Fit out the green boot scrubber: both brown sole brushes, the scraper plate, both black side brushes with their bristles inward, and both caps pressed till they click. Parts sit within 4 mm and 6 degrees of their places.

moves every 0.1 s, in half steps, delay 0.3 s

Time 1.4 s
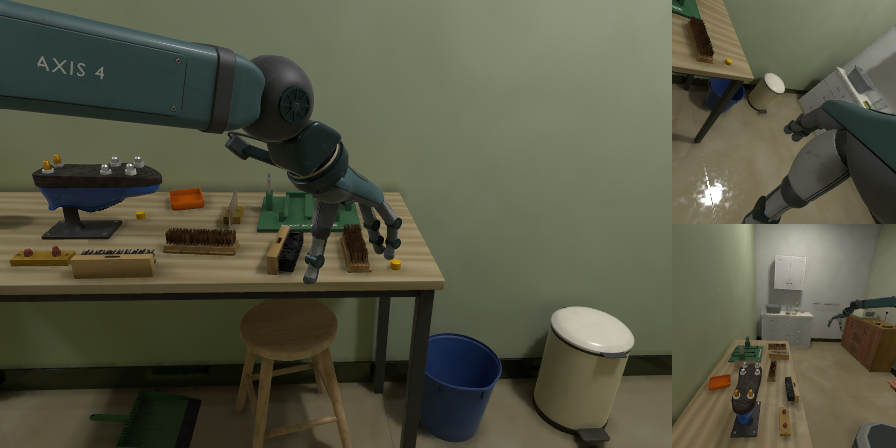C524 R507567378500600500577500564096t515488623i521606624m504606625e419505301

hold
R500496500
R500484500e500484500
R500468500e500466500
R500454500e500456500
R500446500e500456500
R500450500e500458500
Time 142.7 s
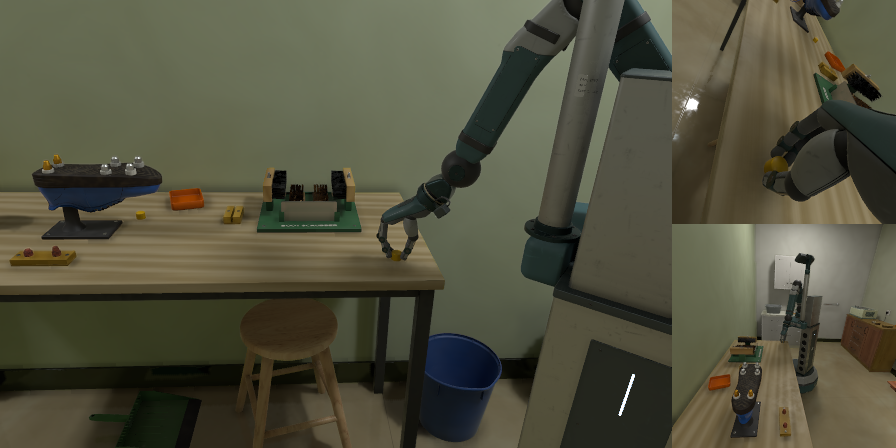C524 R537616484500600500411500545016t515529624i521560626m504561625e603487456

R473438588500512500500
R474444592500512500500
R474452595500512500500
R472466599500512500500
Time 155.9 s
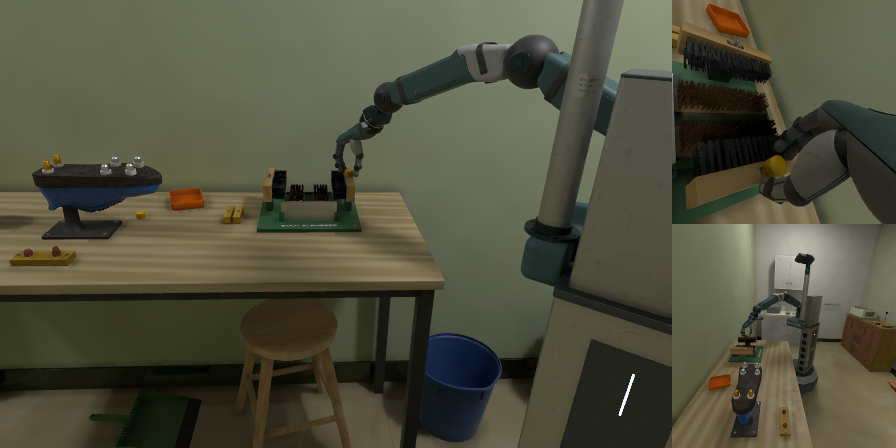C524 R512596564500600500429500571033t515522625i522571626m504571626e595517487

Rt500504500i500494500m500494500
Rt500501499i499497499m500499499
Rt500509497i499493497m500497498
Rt501517495i499489496m501495497
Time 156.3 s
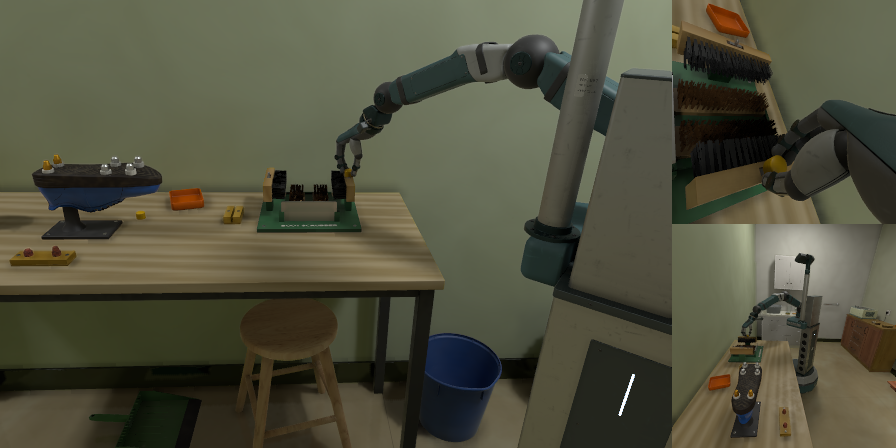C524 R512596564500600500429500571018t515529625i522562626m504562626e595517487

Rt502522493i499486495m501493497
Rt502520493
Rt502520493i499486495m500493497
hold
hold
R500496500
R500492500
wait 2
Rt501515495i499489496m501495498
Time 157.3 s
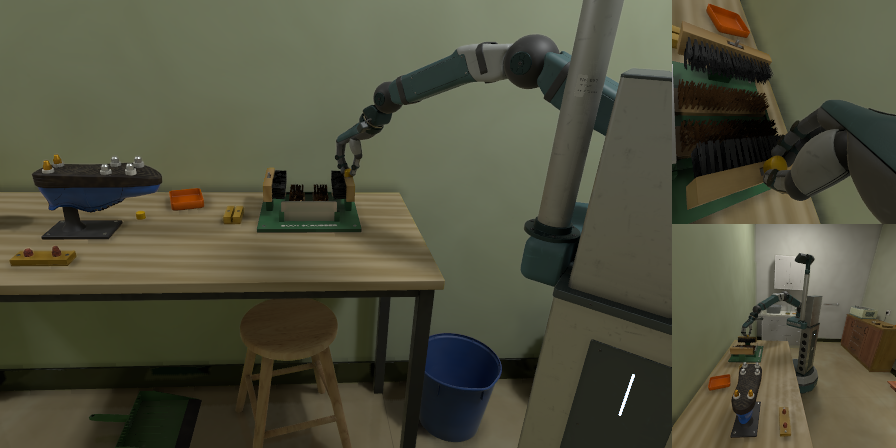C524 R512596564500600499429501571015t516531624i521561625m504562625e595517487

Rt500505499i500496499m500498499
Rt500499500i500501500m500501500
Rt500497500i500503500m500503500
Rt500496500i500505500m500505500
Rt500493500i500508500m500508500
Rt500496500m500506500
hold
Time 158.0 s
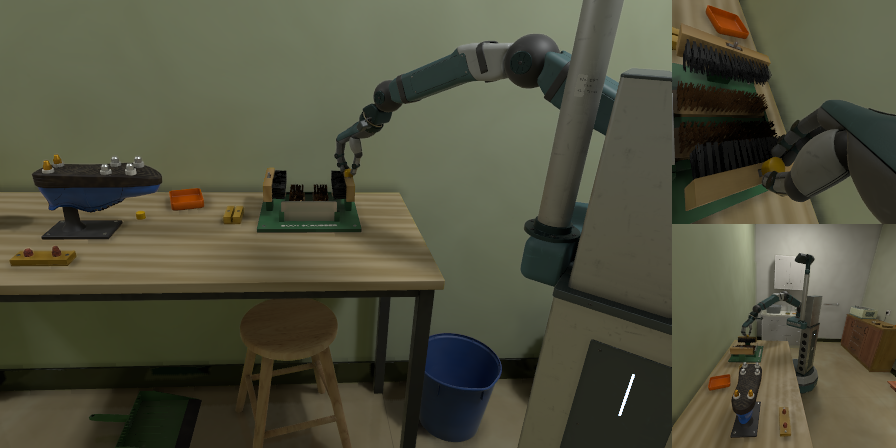C524 R512595564500600500429500571020t515528624i521563625m504564625e595516487

Ri500501500
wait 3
R502478499
R503456500502498499500
R514442499502496496500
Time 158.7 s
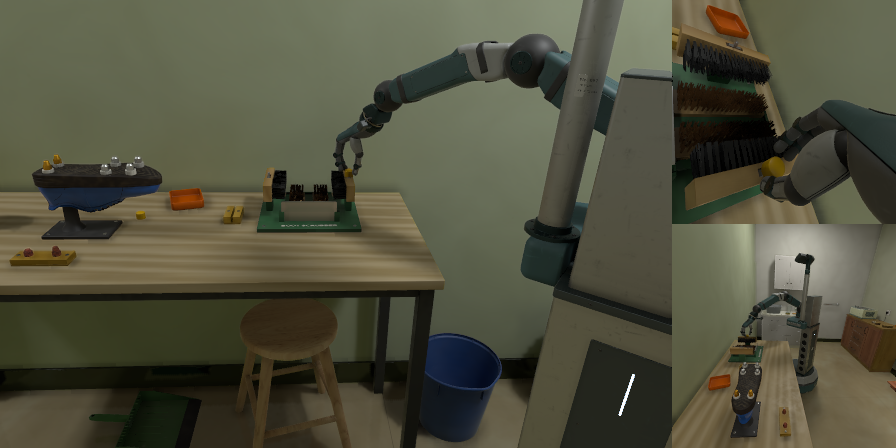C524 R512595564500600500429500571032t515523624i521570626m504570625e595516487

R532438499501494492500t500497500i500503500m500503500
R560450497500488483500
R584462495500482477500
R595470493501478474500
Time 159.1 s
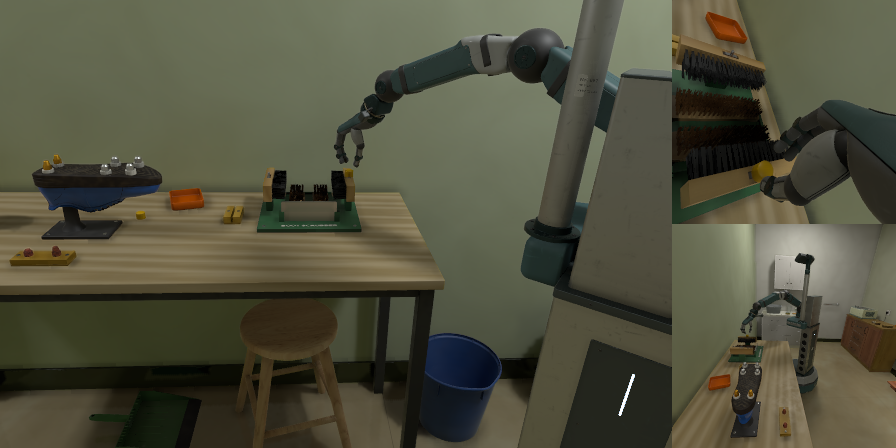C524 R514586564502600500428501569032t515523624i521570626m504571625e598511485

R596470495501478474500
R598472497498478474500
R596472498496478475500
R593474497495480476500
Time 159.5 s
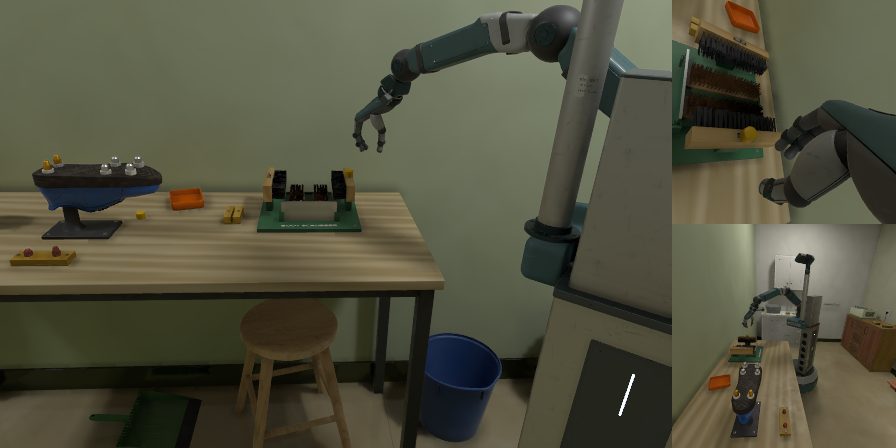C524 R529579563515599502422511561037t515521624i521573626m504573625e604503483

R588474497494480479500
R573480497495484484500
R552486499497488490500
R528494501498494494500
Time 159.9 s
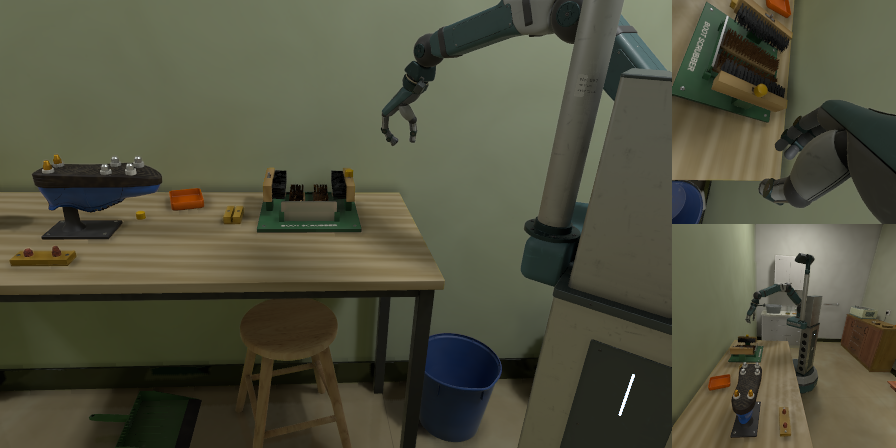C524 R549573562532595505416526548038t515521624i521573626m504573625e612495481

hold
hold
hold
B499500499
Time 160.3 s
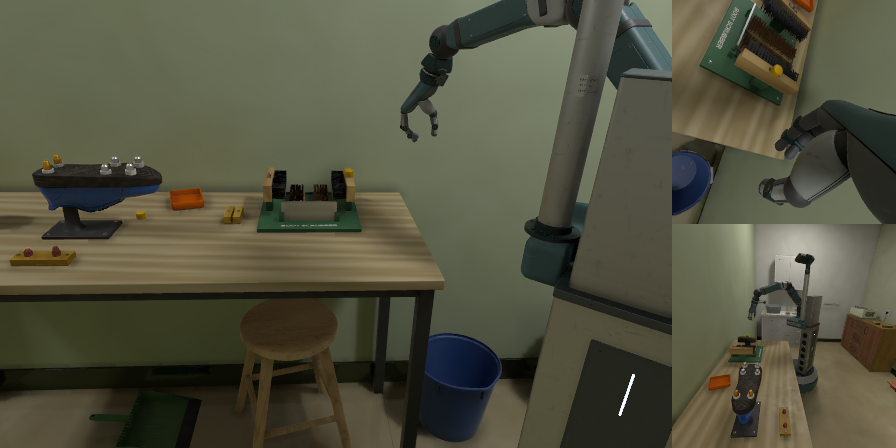C524 R561569562539592506415534540038t515521624i521573626m504573625e616491480

B496500496
B491500490
B484500485
B477500481
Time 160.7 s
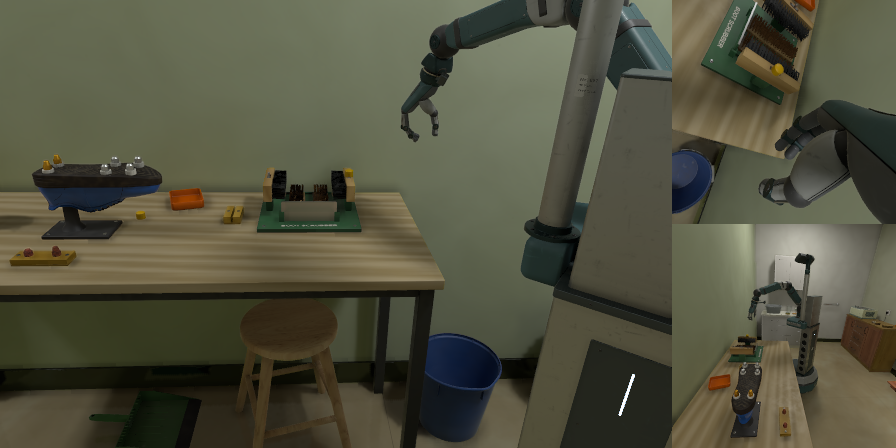C524 R561569562539592506415534540038t515521624i521573626m504573625e616492480

B471500476
R502498499 B465500470
B460501463
B454501456
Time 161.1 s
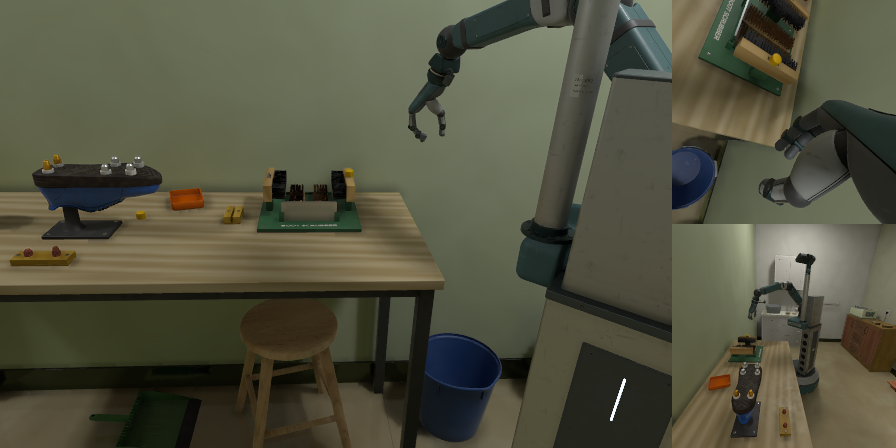C524 R567569562540592503417534545038t515521624i521573626m504573625e616492476

B449501450
B444501444
R500500500 B440502437
R503500500 B437503430
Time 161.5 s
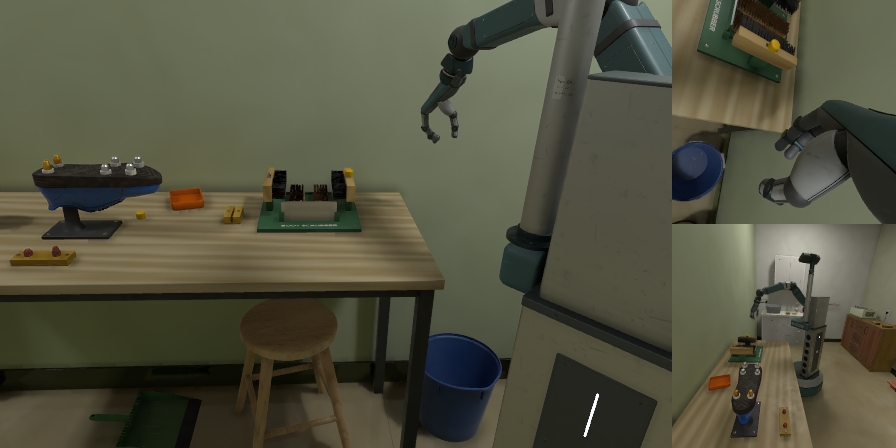C524 R575569558540592498424534555038t515521624i521573626m504573625e612491466

B434503426
B431504423
R500500500 B428504419
B427505416
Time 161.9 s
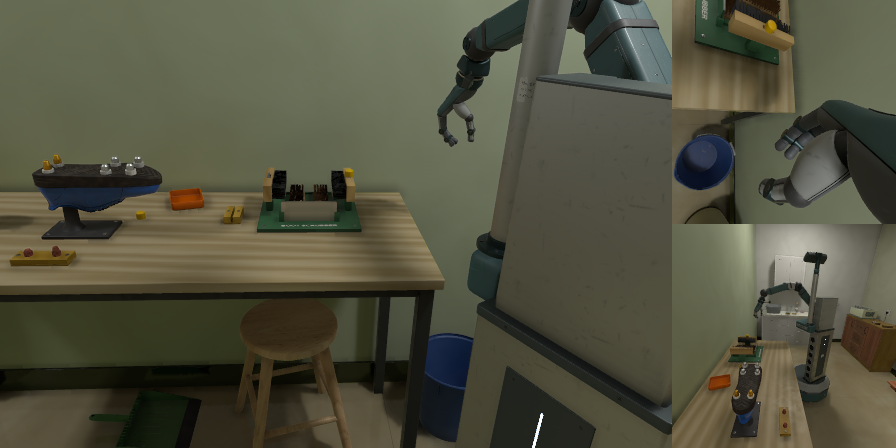C524 R584569549539592491436534569038t515521624i521573626m504573625e604491452

B426505416
B426505416
B427505417
B427506416
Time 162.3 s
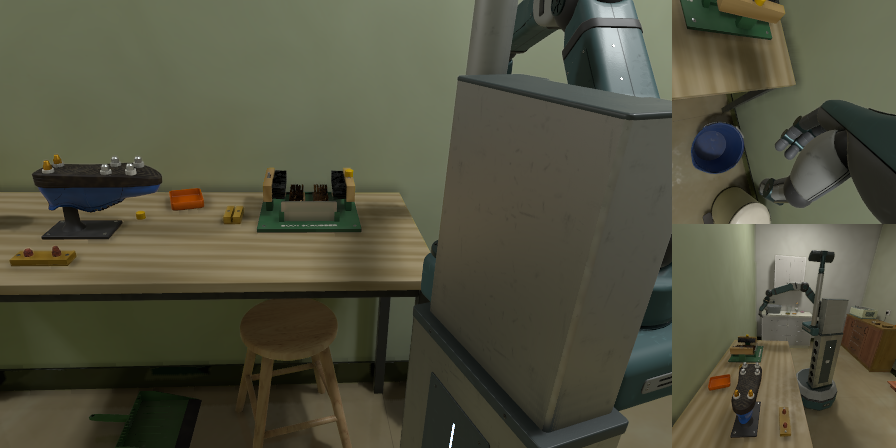C524 R595569536536592482454534582038t515521624i521573626m504573625e592491437

B429505419
B430505422
B434505426
B437505429
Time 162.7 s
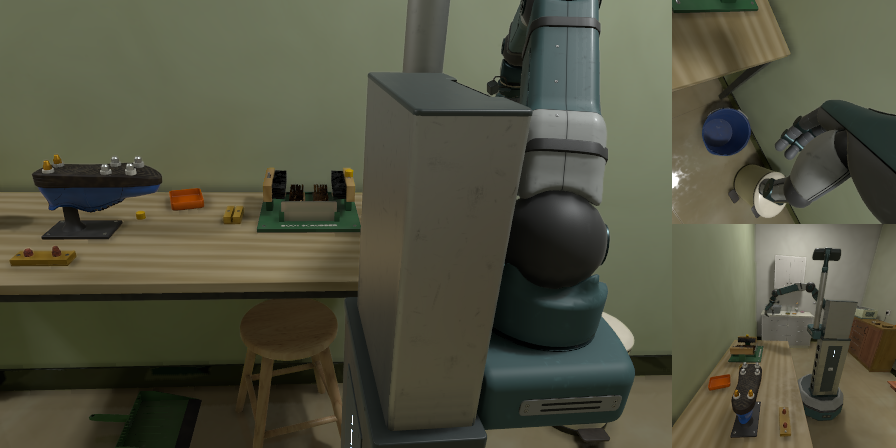C524 R603569520530592474475534591038t515521624i521573626m504573625e575491426

B440504434
B444504439
R498500501 B449503444
B454503449
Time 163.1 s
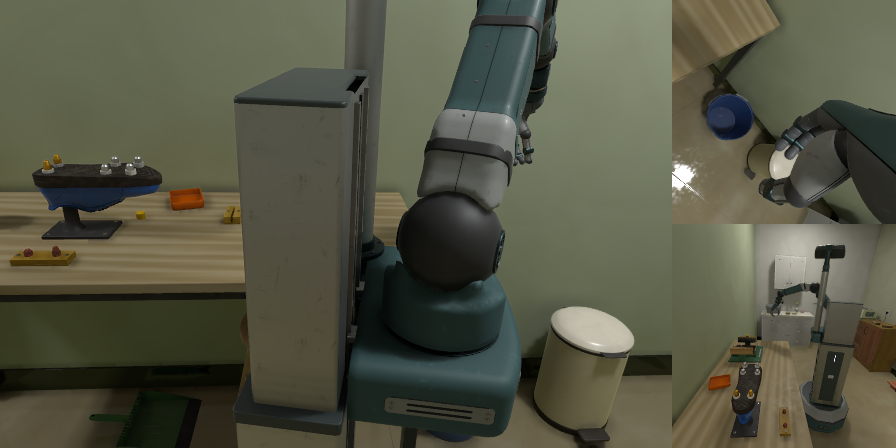C524 R607569505523592468496534594038t515521624i521573626m504573625e559491419

B460503456
B466502463
R500500500 B472502472
B478501479
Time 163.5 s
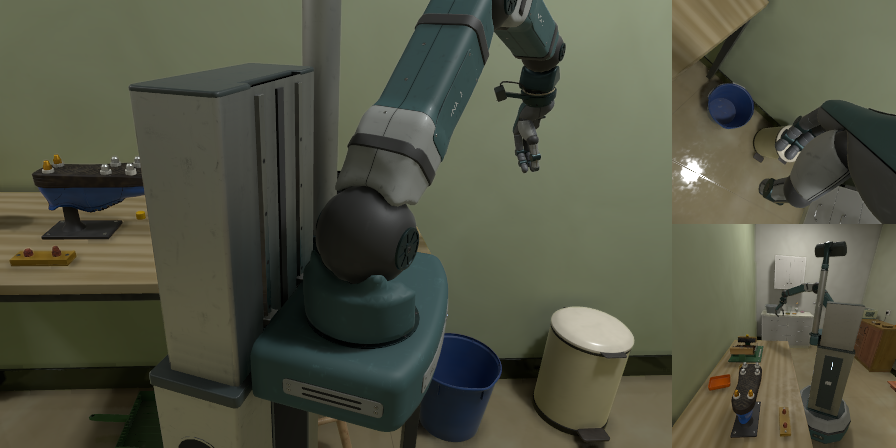C524 R607569493517592464513534593038t515521624i521573626m504573625e544491416

B485501486
R500500500 B492501493
B496501498
B493501505
